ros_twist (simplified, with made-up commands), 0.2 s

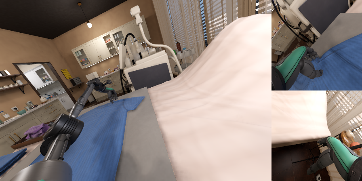R 426 -237 872, 0 0 -100, 100 0 0, 96, tips 15 -12 123, 21 106 124, 4 106 125, -13 107 122, -28 104 102. L 555 761 818, -3 4 -100, -85 -53 0, 50, tips 15 -15 125, 21 -79 126, 4 -79 125, -13 -80 122, -28 -82 110. Base. Head 50 0. Camera 286 69 1052, 57 76 -31, 67 -64 -37

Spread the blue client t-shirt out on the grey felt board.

right_twist: {linear: {x: 0.000, y: 0.000, z: 0.000}, angular: {x: 0.00, y: 0.00, z: 0.00}}
right_gripper: {position: 0.096}
right_thumb: {thumb_x: 0.000, thumb_y: 0.000, thumb_z: 0.000}
right_index: {index_x: 0.000, index_y: 0.000, index_z: 0.000}
right_middle: {middle_x: 0.000, middle_y: 0.000, middle_z: 0.000}
right_ring: {ring_x: 0.000, ring_y: 0.000, ring_z: 0.000}
right_little: {little_x: 0.000, little_y: 0.000, little_z: 0.000}
left_twist: {linear: {x: -0.001, y: 0.002, z: -0.015}, angular: {x: -0.03, y: -0.03, z: 0.06}}
left_gripper: {position: 0.057}
left_thumb: {thumb_x: -0.003, thumb_y: 0.018, thumb_z: 0.000}
left_index: {index_x: 0.002, index_y: -0.021, index_z: 0.000}
left_middle: {middle_x: -0.001, middle_y: -0.021, middle_z: 0.001}
left_ring: {ring_x: 0.000, ring_y: -0.018, ring_z: 0.000}
left_little: {little_x: 0.000, little_y: -0.019, little_z: -0.005}
cmd_vel: {linear: {x: 0.000, y: 0.000}, angular: {z: 0.00}}
head: {pan: 0.00, tilt: 0.00}
